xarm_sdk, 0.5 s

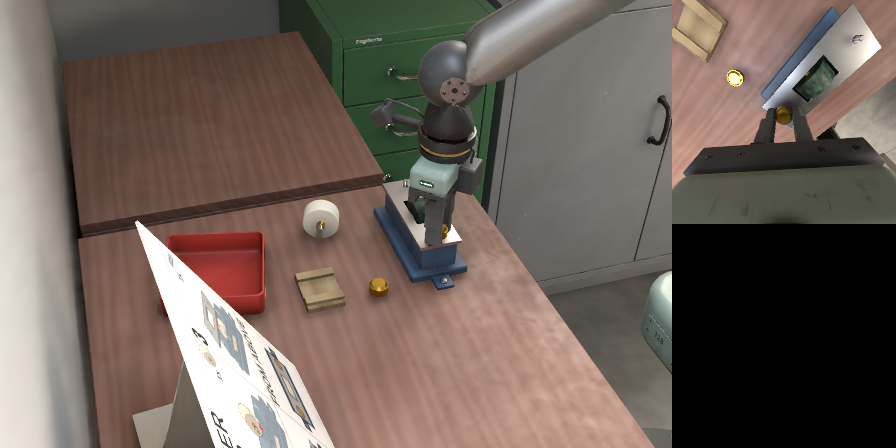R 431 -144 69, 0 0 -100, -69 -73 0, 23. Camera 807 679 774, -22 -76 -61, -96 28 0
arm.set_servo_cartesian([430.8, -144.2, 68.8, -179.9, 0.0, -43.3])
arm.set_gripper_position(179)

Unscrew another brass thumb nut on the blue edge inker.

arm.set_servo_cartesian([430.7, -144.5, 69.8, -179.9, 0.0, -44.8])
arm.set_gripper_position(272)
